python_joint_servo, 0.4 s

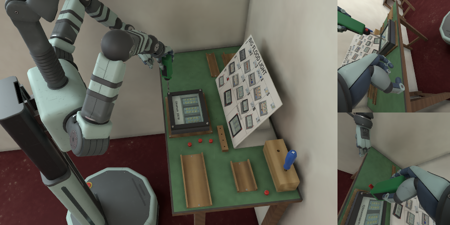R joints 147 -10 44 101 18 -7 -12, 481 102 1022, 6 -5 -100, 77 63 2, 36, tips 10 11 105, 18 60 105, 3 60 105, -11 60 102. L joints 129 41 -7 98 -25 -30 -110, 474 305 853, 20 -3 -98, -16 99 -6, 20, tips 14 -17 90, 14 -62 91, 5 -37 62, -8 -34 56. Torso joints 711. Base. Camera 104 -803 1869, 24 59 -77, 88 -46 -8
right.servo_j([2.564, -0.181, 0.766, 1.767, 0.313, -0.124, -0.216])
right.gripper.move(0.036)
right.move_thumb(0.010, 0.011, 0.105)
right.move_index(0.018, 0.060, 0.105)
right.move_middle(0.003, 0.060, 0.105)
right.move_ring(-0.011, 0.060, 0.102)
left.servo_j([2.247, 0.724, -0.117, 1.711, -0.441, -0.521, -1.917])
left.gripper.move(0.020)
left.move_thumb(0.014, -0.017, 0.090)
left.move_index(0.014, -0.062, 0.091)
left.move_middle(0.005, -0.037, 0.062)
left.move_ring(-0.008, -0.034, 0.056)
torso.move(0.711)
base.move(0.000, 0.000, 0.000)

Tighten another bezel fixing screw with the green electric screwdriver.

right.servo_j([2.558, -0.186, 0.763, 1.767, 0.312, -0.116, -0.216])
right.gripper.move(0.021)
right.move_thumb(0.011, 0.038, 0.099)
right.move_index(0.018, 0.047, 0.102)
right.move_middle(0.003, 0.050, 0.102)
right.move_ring(-0.011, 0.057, 0.101)
left.servo_j([2.247, 0.724, -0.118, 1.712, -0.441, -0.521, -1.917])
left.move_thumb(0.014, -0.018, 0.090)
left.move_ring(-0.008, -0.034, 0.055)
